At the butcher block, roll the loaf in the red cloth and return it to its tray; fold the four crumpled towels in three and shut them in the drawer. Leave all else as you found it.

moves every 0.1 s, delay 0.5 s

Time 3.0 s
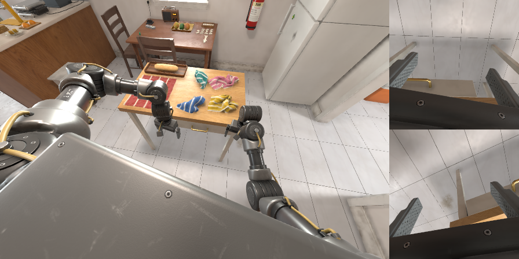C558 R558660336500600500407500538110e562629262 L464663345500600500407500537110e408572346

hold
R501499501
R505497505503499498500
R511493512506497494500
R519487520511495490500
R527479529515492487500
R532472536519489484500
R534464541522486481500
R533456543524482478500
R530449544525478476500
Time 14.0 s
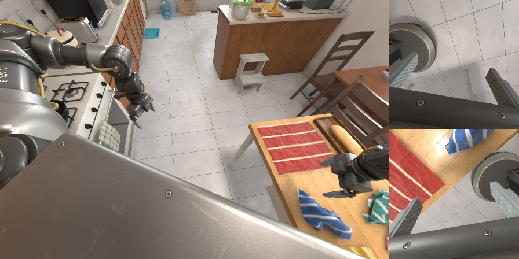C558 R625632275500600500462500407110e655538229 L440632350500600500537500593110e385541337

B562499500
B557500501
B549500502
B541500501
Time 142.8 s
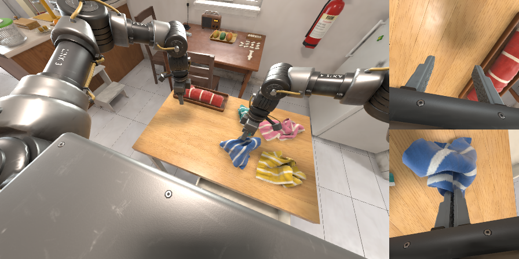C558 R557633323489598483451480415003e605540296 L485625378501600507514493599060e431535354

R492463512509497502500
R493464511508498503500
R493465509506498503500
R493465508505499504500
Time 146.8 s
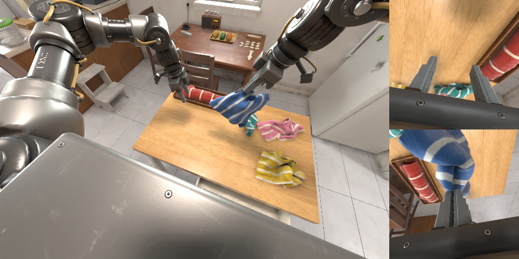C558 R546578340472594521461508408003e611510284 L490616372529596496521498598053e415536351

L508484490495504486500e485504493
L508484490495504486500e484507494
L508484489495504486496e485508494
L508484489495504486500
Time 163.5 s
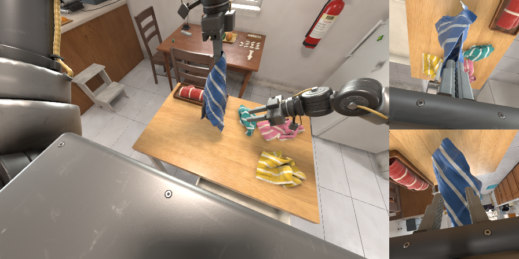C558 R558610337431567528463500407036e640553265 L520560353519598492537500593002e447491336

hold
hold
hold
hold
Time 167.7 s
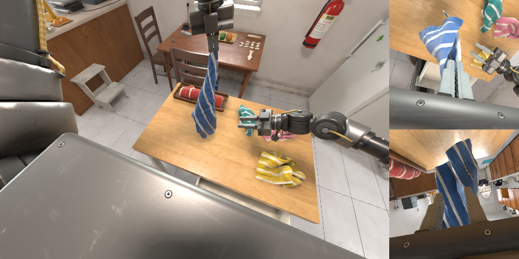C558 R551622337417544533463500407033e640573260 L517559356519598492597480486002e445485331

L498500501504521498500
L498500501505521498500
L498500501504521498500e499501501
L498499501504520498500
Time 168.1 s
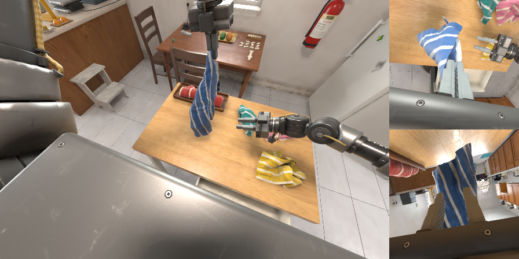C558 R550625337414539534463500407030e639577259 L516558357519598492589479459002e445483330

L499499501504520499500
R500500500 L498500501504519499500
L499500501504519499500e499502502
L498500501504519498500
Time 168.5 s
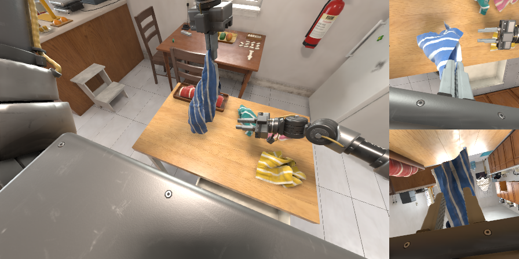C558 R550625337414538534463500407030e639577259 L516559357519598492573480435002e445482328

L498500501504520498500
L497500502503520499500
L498500501504519499500e500500499
L499499500504519499500
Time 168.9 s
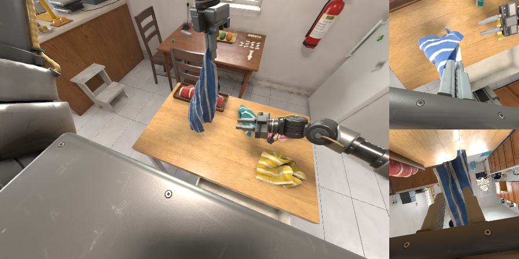C558 R550625337414538534463500407030e639577259 L515559358519598492551483415002e445482328

L498500500504519498500e497504504
L498499501503519498500
L498500501503519498500
L498500501504519499500e500500500
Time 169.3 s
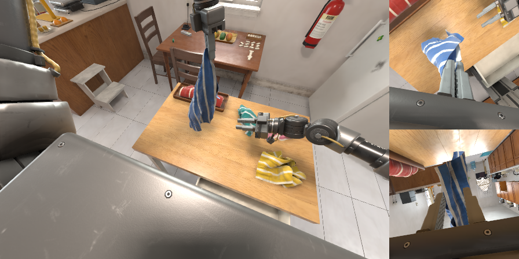C558 R550625337414538534463500407030e639577259 L514559358519598492529487405002e445482328

L499500500504519499500
L499500500504519499500e499502502
L499500500504520499500
L499500500504519499500
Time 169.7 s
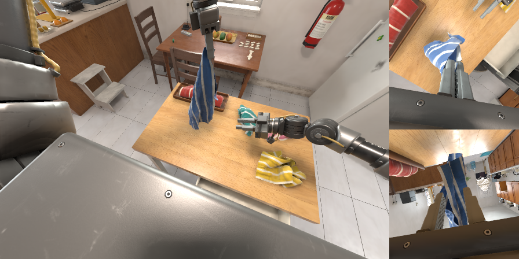C558 R550625337414538534463500407030e639577259 L514559359519598492505491401002e443482329

L499500500502512499500
hold
hold
hold
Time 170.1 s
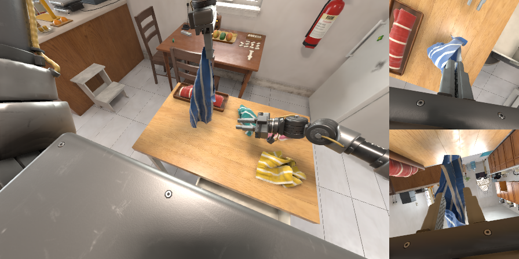C558 R550625337414538534463500407030e639577259 L513559359519598492479496402002e444482329

hold
hold
hold
hold
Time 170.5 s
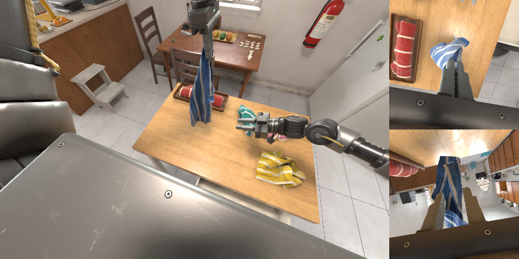C558 R550625337414538534463500407030e639577259 L513559359519598492463500407002e444482329

hold
hold
hold
hold
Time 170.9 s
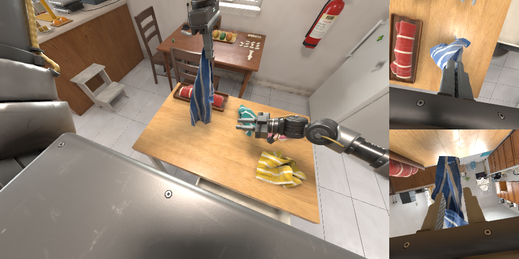C558 R550625337414538534463500407030e639577259 L513559359519598492463500407002e444482329

hold
hold
hold
hold
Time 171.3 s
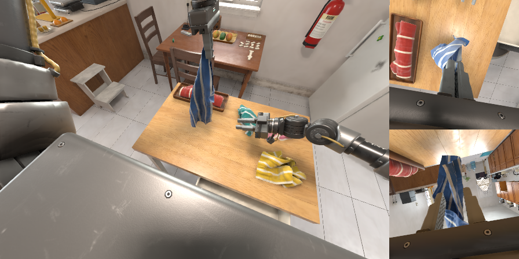C558 R550625337414538534463500407030e639577259 L513559359519598492463500407002e443482329

hold
hold
hold
hold
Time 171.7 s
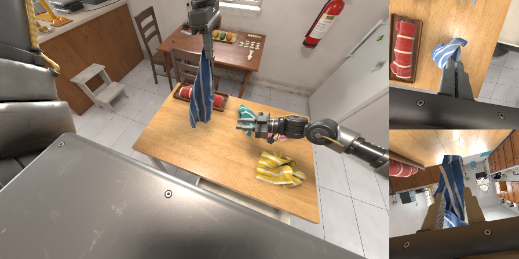C558 R550625337414538534463500407030e639577259 L513559359519598492463500407002e443482329

hold
hold
hold
hold
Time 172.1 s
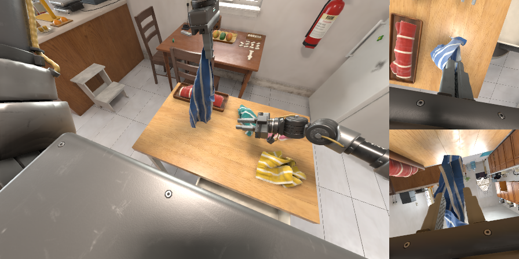C558 R550625337414538534463500407030e639577259 L513559359519598492463500407002e444482329

hold
hold
hold
R494495500505503498500
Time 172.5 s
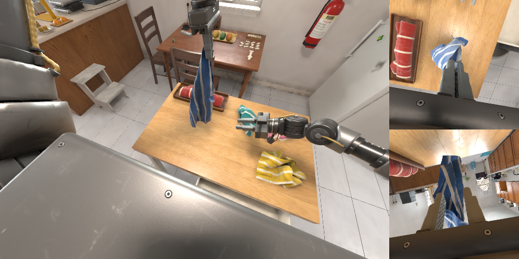C558 R550625337414538534463500407030e639577259 L513559359519598492463500407002e444482329

R489490500509506496500
R485487500511508495500
R485485500511509495500
R485486500511509495500
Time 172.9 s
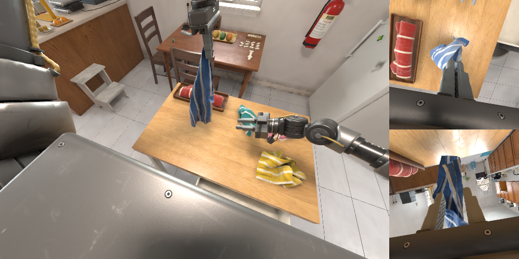C558 R550625337414538534463500407030e639577259 L513559359519598492463500407002e444482329

R485486501511508495497
R485486501512508495497
R486486500512508495500
R486485499511509495500
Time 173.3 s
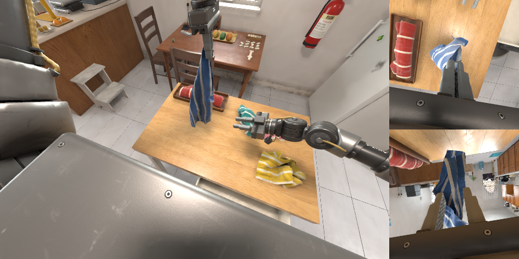C558 R546622337419538545456512411030e640578258 L513559359519598492463500407002e443482329

R485485500511508495500
R485485500511508495500
R485486500512508495500e488515506
R485485499512508495500
